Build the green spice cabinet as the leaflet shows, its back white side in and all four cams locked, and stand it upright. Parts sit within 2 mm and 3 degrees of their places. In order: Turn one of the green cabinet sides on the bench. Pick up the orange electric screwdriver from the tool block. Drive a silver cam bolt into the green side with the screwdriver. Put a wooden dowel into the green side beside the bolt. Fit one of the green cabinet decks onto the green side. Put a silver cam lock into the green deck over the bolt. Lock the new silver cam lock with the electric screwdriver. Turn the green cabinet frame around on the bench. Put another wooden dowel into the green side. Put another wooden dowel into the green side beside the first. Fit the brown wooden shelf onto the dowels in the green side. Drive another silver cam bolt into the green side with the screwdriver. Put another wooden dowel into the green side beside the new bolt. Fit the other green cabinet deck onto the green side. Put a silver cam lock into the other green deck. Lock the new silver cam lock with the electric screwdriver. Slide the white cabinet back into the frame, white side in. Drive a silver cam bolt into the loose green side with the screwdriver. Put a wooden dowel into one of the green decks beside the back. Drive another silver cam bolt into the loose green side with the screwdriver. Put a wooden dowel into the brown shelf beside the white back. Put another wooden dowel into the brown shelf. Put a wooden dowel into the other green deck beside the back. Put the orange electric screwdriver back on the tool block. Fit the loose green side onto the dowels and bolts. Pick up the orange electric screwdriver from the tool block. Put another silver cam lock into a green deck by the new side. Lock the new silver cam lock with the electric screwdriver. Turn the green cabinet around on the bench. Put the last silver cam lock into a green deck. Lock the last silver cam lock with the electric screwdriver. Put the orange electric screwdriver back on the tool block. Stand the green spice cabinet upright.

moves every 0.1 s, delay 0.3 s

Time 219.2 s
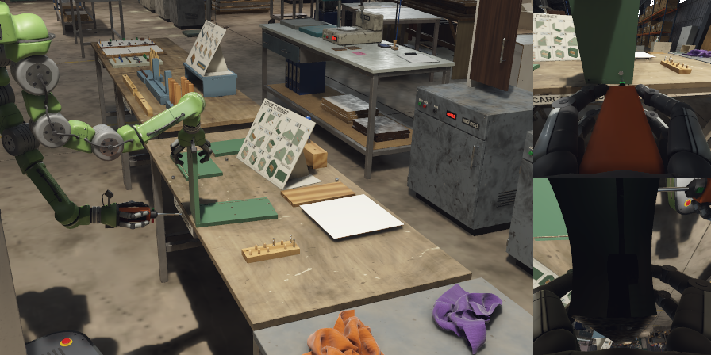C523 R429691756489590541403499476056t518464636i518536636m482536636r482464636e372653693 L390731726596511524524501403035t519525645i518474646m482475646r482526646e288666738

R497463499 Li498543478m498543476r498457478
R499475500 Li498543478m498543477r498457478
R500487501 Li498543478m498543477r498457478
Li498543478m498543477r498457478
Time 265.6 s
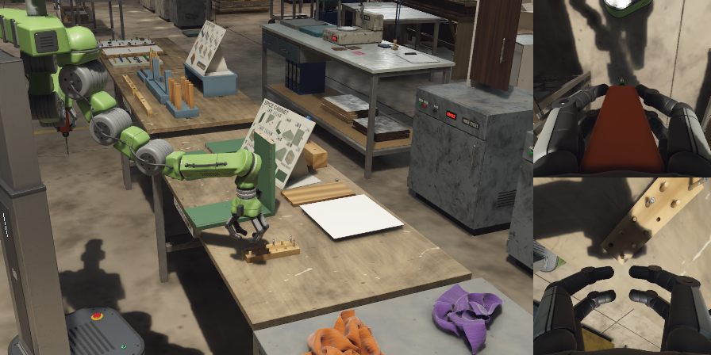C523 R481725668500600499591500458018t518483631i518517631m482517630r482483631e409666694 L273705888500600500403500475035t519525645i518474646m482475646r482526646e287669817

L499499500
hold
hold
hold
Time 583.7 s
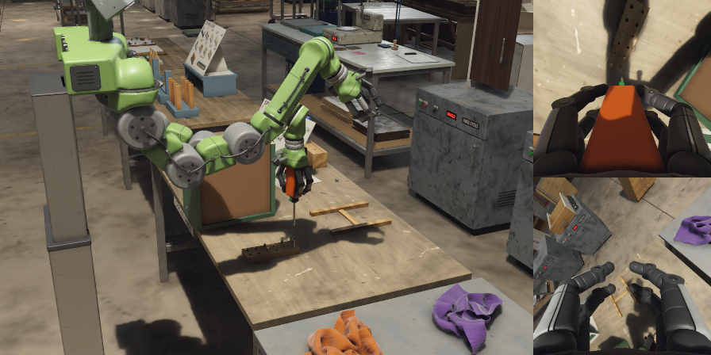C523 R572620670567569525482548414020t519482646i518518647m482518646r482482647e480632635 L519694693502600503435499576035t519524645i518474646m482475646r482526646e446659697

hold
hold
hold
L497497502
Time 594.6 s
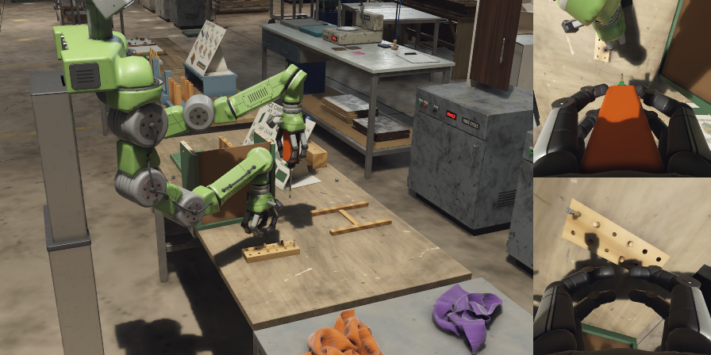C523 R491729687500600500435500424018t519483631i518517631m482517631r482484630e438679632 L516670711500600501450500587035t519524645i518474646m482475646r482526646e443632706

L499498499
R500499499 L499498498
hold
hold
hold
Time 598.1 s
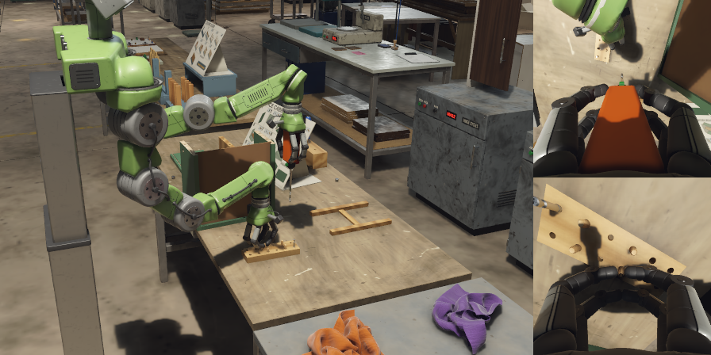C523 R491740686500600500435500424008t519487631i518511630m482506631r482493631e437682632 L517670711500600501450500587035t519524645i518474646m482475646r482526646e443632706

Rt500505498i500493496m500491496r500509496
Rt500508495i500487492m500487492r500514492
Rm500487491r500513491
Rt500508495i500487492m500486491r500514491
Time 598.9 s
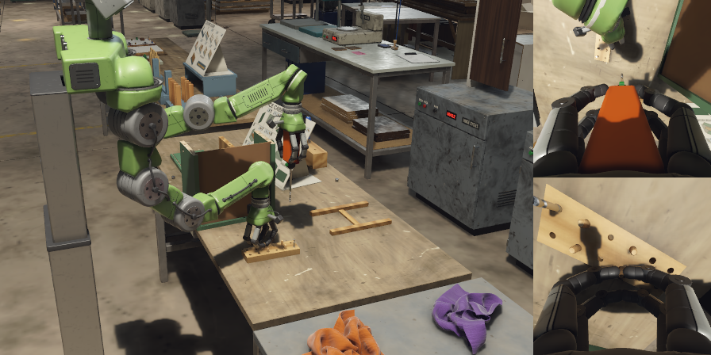C523 R491740686500600500435500424003t519490630i518509630m482505630r482494630e437682632 L517670711500600501450500587035t519524645i518474646m482475646r482526646e443632706

Ri500486491
hold
R499498499
R499494499
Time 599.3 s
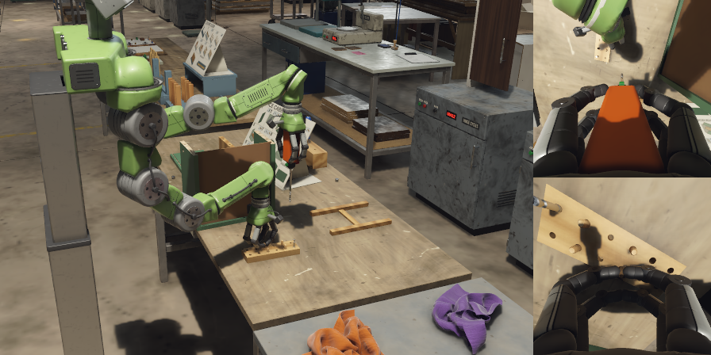C523 R491740686500600500435500424003t519491630i518509630m482505631r482494631e437682632 L517670711500600501450500587035t519524645i518474646m482475646r482526646e443632706

R499490500
R499483500
R499477500
R499476499
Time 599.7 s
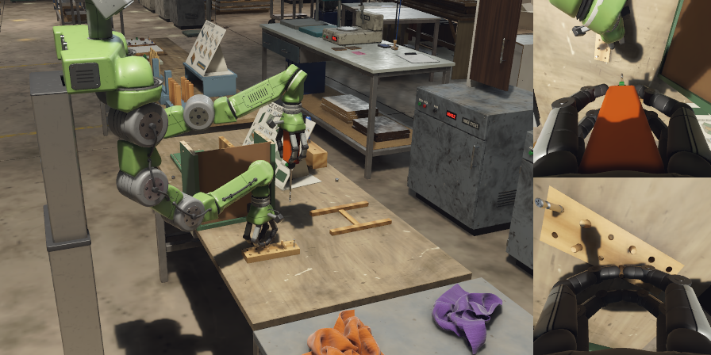C523 R491738686500600500435500424003t519491630i518509630m482505631r482494631e437682632 L517670711500600501450500587035t519524645i518474646m482475646r482526646e443632706

R499479499
R500487500
hold
hold
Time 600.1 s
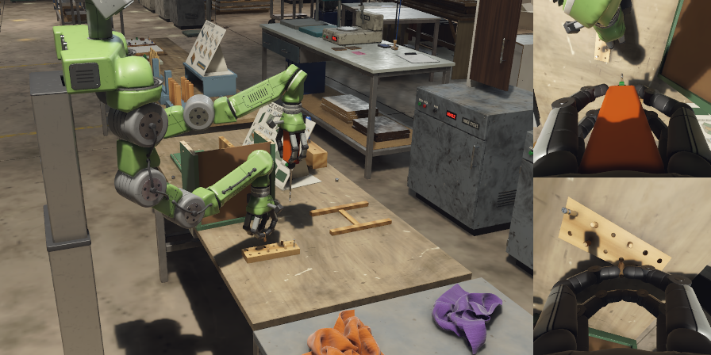C523 R491729686500600500435500424003t519491630i518509630m482505631r482494631e437679632 L517670711500600501450500587035t519524645i518474646m482475646r482526646e443632706

hold
B501501500
B504509500
B510522500
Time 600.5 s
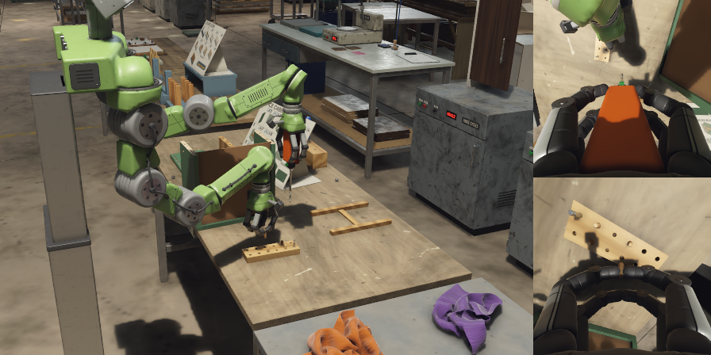C523 R492727686500600500435500424003t519491630i518509630m482505631r482494631e438678632 L517670711500600501450500587035t519524645i518474646m482475646r482526646e443632706

L499499504 B516535500
B519543501
B519543501
B516534501
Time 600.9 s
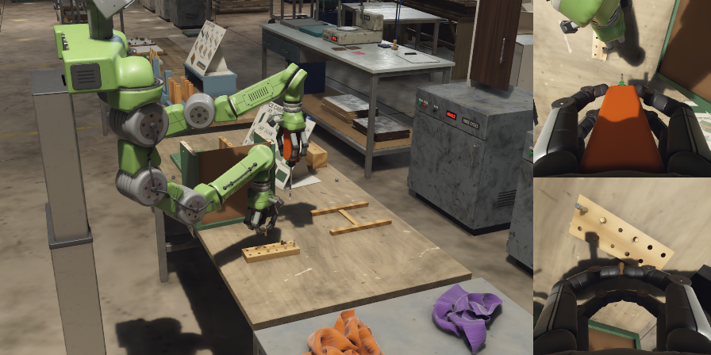C523 R492727691500600501435500424003t519491630i518509630m482505631r482494631e438678637 L517670715500600502451499587035t519524645i518473646m482475646r482526646e444632711

B509520500
hold
hold
hold
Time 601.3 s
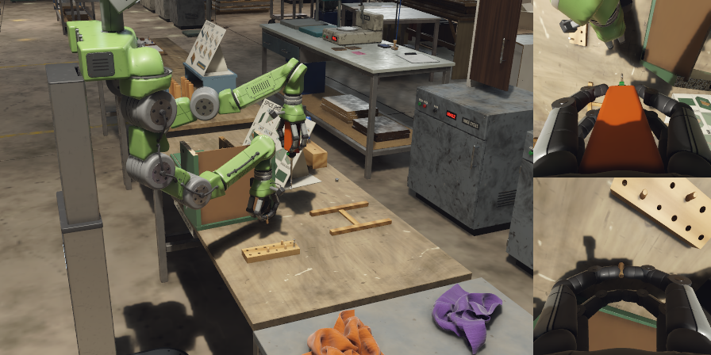C523 R493728714499600499435499424003t519491630i518509630m482505631r482494631e440678657 L518671740500600499450501587035t519524645i518474646m482475646r482526646e445632731

hold
hold
hold
hold
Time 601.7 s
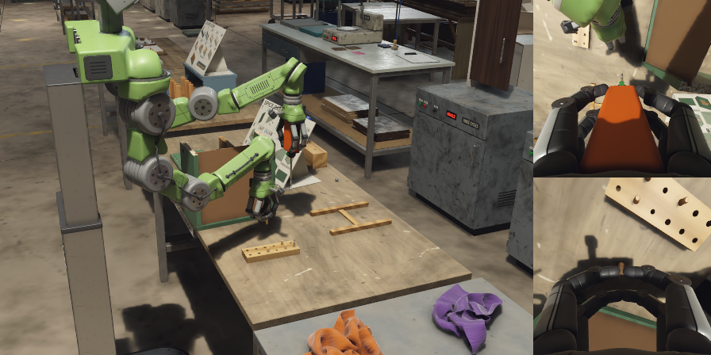C523 R493727710500600501435500424003t519491630i518509630m482505631r482494631e439678657 L518670734500600501451499587035t519524645i518474646m482475646r482526646e445632731

hold
hold
hold
hold
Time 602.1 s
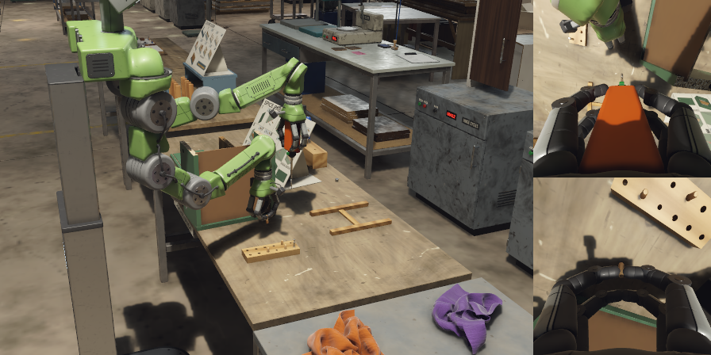C523 R493728713499600499435499424003t519491630i518509630m482505631r482494631e440678658 L518671738500600500450500587035t519524645i518474646m482475646r482526646e445632732

hold
hold
hold
hold
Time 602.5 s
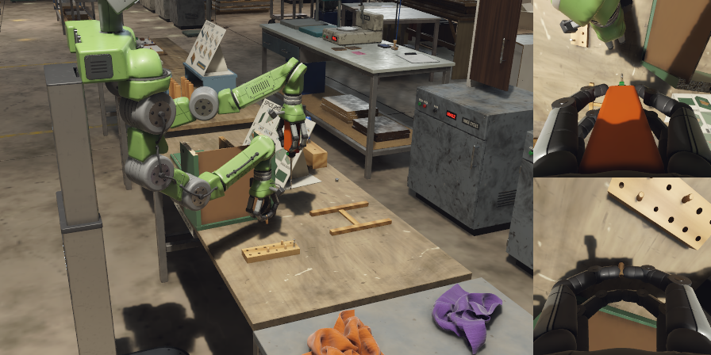C523 R493727711500600500435500424003t519491630i518509630m482505631r482494631e440678658 L518670736500600501450499587035t519524645i518474646m482475646r482526646e445632732

hold
hold
hold
hold
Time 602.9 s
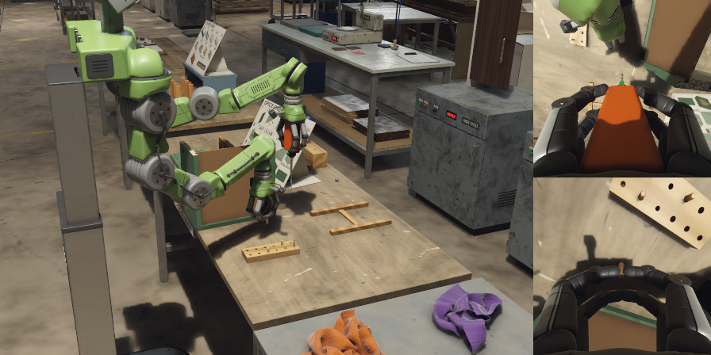C523 R493727712500600500435499424003t519491630i518509630m482505631r482494631e440678658 L518670737500600500450500587035t519524645i518474646m482475646r482526646e445632732

R499499501
hold
Ri501486490
hold
hold
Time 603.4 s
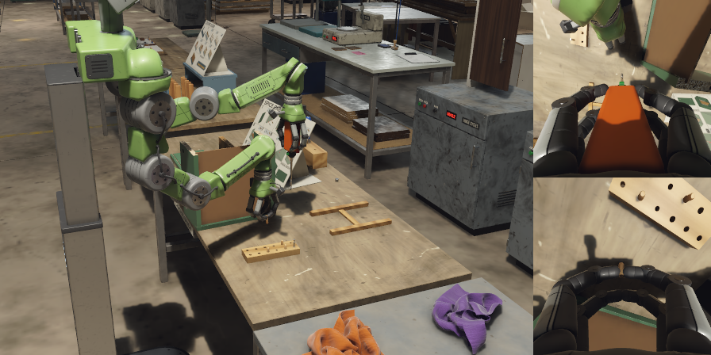C523 R493727712500600500435500424003t519491630i518509630m482505631r482494631e440678658 L518670737500600501450500587035t519524645i518474646m482475646r482526646e445632732

L497498506
L496498514e499496507
Re501499501 L494499527500499500500e497494513
Rt499508495i501486490 L491499538500498500500
Ri501486490 L489499547500498500500
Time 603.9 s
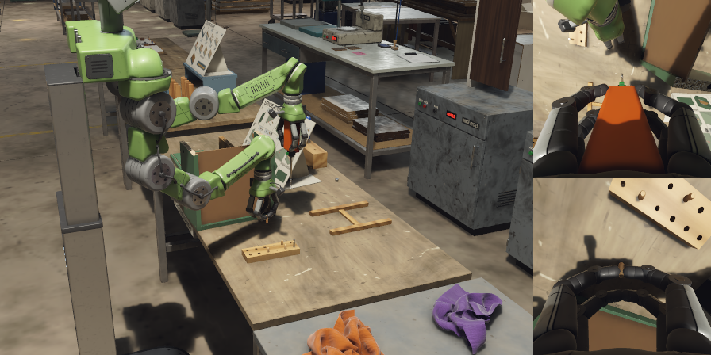C523 R493727712500600500435500424003t519491630i518509630m482505631r482494631e440678658 L518670739500600501450499587035t519524645i518474646m482475646r482526646e445632732

Ri501486490 L487498551500498500500
Ri501486490 L485499551500498500500
Ri501486490 L482500549501498500500
L480501549501498500500
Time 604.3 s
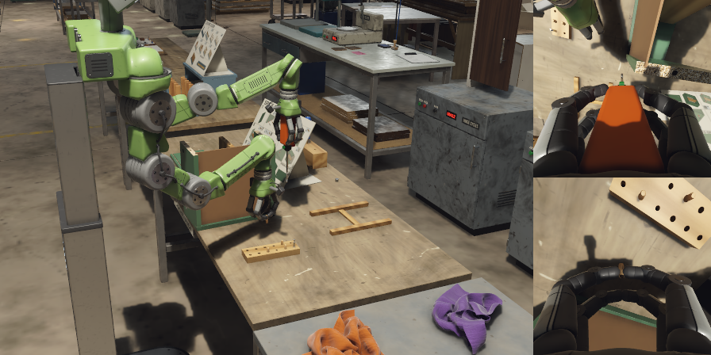C523 R493727712500600500435500424003t518490630i518509630m482505631r482494631e440678658 L514671756500600500448500586035t519524645i518474646m482475646r482526646e442631739

L478501548500498500500
L476502547500498500500
L474503546501498500500
L472504544501498500500
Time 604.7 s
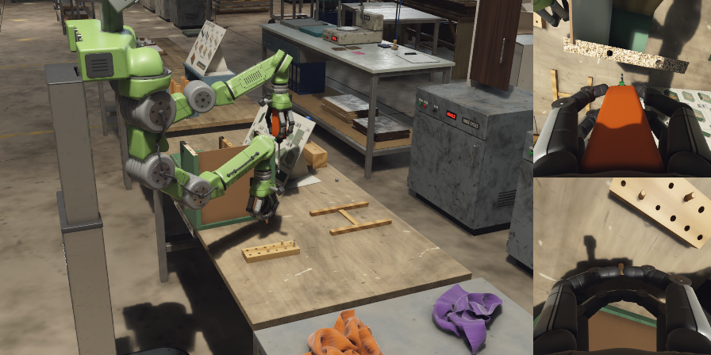C523 R493727712500600500435500424003t518490630i518509630m482505631r482494631e440678658 L507672779500600500446500584035t519524645i518474646m482475646r482526646e439631749

L470505542501498500500
L468506541501498500500
L466507540500498500500
L465508538500498500500
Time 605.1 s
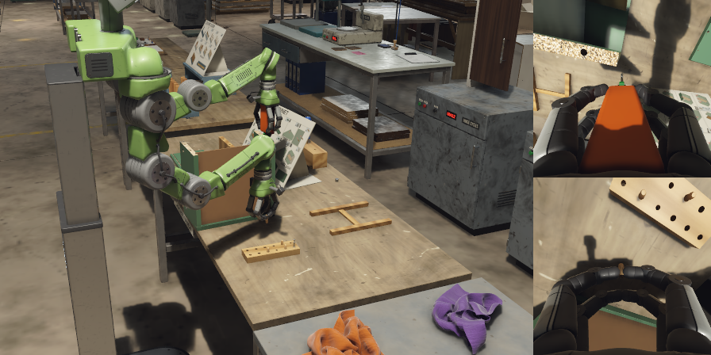C523 R493727712500600500435500424003t518490630i518509630m482505631r482494631e440678658 L496674800500600500443500582035t519524645i518474646m482475646r482526646e433632759

L464509536501498500500
L462510534501498500500e483506513
L460511532501498500500e482506513
L459511530501498500500e482507512
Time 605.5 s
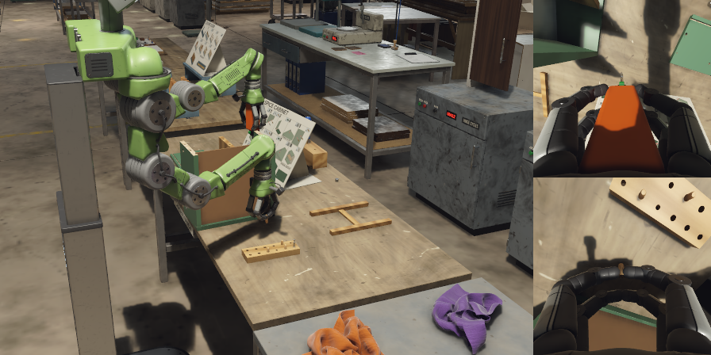C523 R493727712500600500435500424003t518490630i518509630m482505631r482494631e440678658 L481678818501600500441501581035t519524645i518474646m482475646r482526646e426635766

L458512529501498500500e482508512
L457512527501497500500e482507511
L457514525e482507510
L460512522501498500500
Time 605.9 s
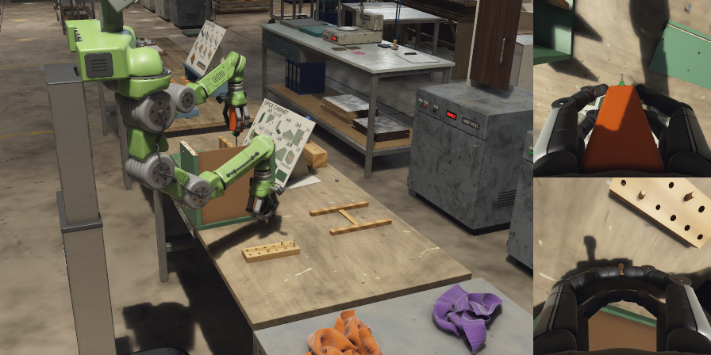C523 R493727712500600500435500424003t518490630i518509630m482505631r482494631e440678658 L464684833501600500438500579035t519524645i518474646m482475646r482526646e418639772

L463511518
L473507512500499500500
L484503506500499500500
L493499502
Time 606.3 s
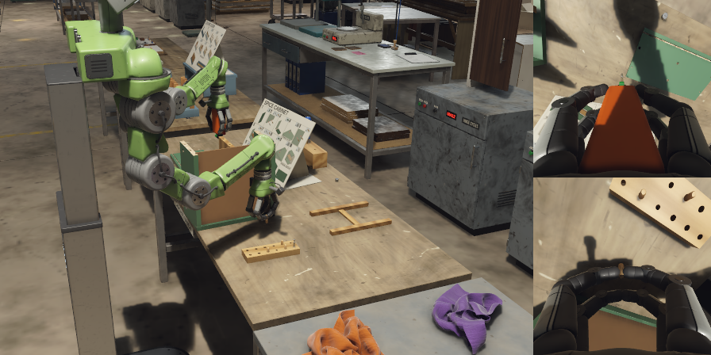C523 R493727712500600500435499424003t518490630i518509630m482505631r482494631e440678658 L446691844501600501436500577035t519524645i518474646m482475646r482526646e409642776

L498498499
hold
hold
hold
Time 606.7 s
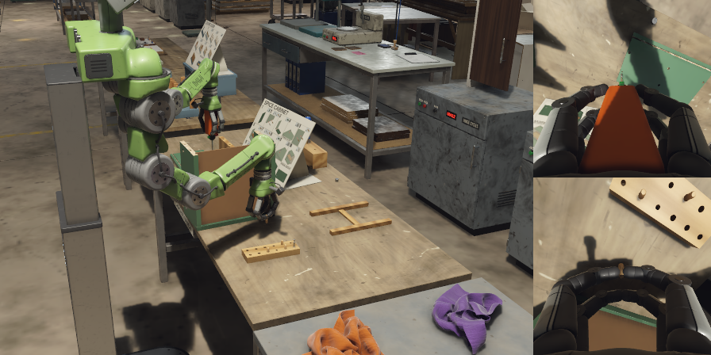C523 R493727712500600500435500424003t518490630i518509630m482505631r482494631e440678658 L440693847501600501435500576035t519524645i518474646m482475646r482526646e406644778

hold
hold
L499497497
hold
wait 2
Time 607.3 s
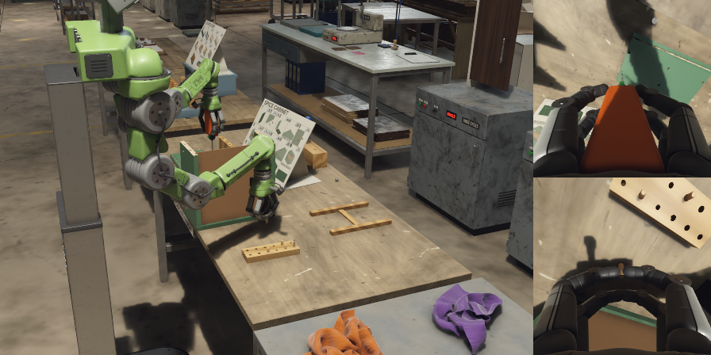C523 R493727712500600500435500424003t518490630i518509630m482505631r482494631e440678658 L440693847501600501435500576035t519524645i518474646m482475646r482526646e406644778

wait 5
R500500498
hold
R499499498
R499499498
hold
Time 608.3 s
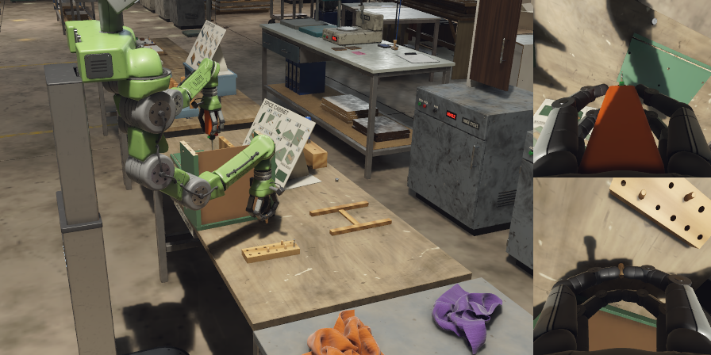C523 R493727712500600500435500424003t518490630i518509630m482505631r482494631e440678658 L440693847501600501435500576035t519524645i518474646m482475646r482526646e406644777

L499498499
L499501499
L499505498501500500500
L499508498
Ri499486490 L499510498
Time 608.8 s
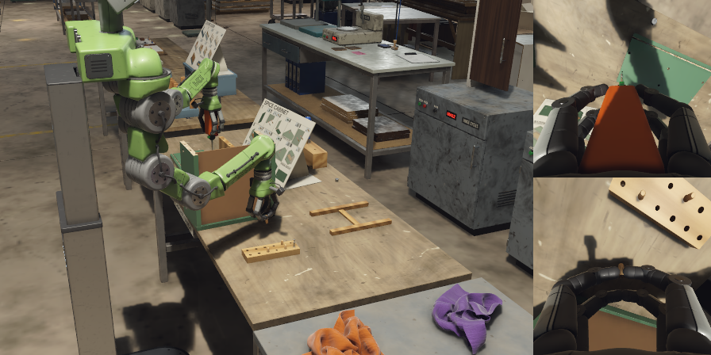C523 R493727712500600500435500424003t518490630i518509630m482505631r482494631e440679658 L440693847501600501435500576035t519524645i518474646m482475646r482526646e406644778

Ri499486490 L499509498
Ri499486490 L499506498
Ri499486490 L500502499
Ri499486490
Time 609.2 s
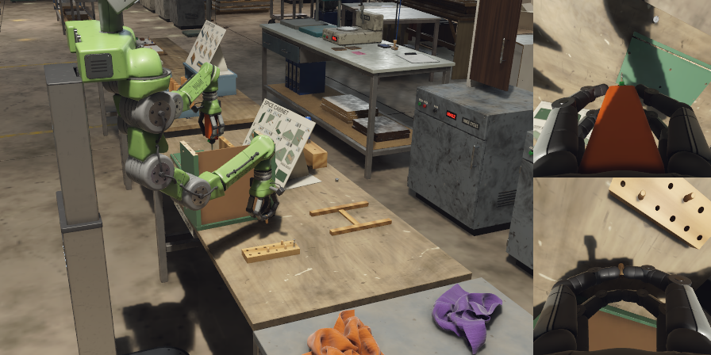C523 R493727712500600500435500424003t518490630i518509630m482505631r482494631e440679658 L439698847501600501435500576035t519524645i518474646m482475646r482526646e406646777

Ri499486490
Ri499486490 L499497498
Ri498486490
Ri498485490
Ri498485490
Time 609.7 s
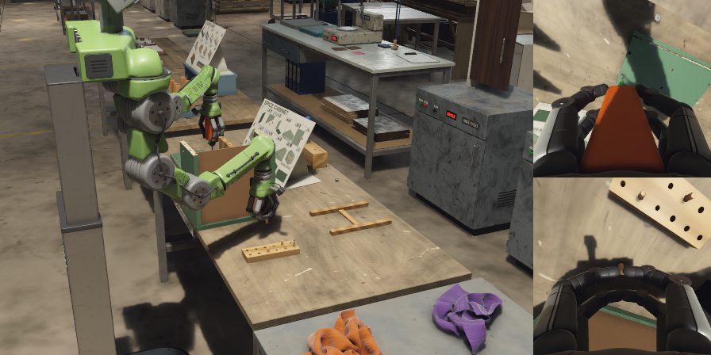C523 R493727712500600500435499424003t518490630i518509630m482505631r482494631e440679658 L440699847501600501435500576035t519524645i518474646m482475646r482526646e406648777

Ri498486490
Ri498486490
Ri498486490
Ri498485490
Ri498485490
Ri498486490
Ri498486490
Ri498485490 L500499499
Ri498485490 L500500499
Ri498485490 L499500498
Ri498486490 L499500498
Ri498486490
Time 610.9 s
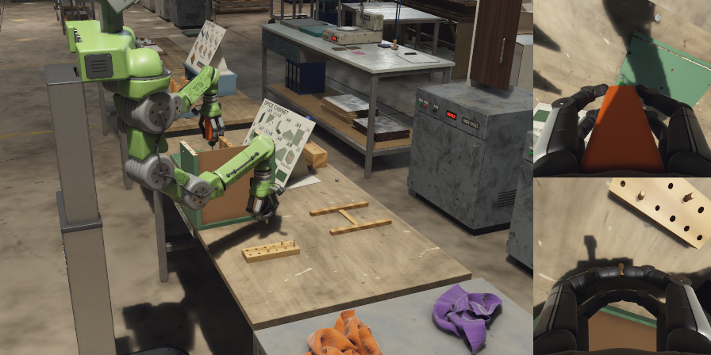C523 R493727712500600500435500424003t518490630i518509630m482505631r482494631e440679658 L440700847501600501435500576035t519524645i518474646m482475646r482526646e406648777

Rt501508495i498485490
Ri498485490
Ri498485490
Ri498486490
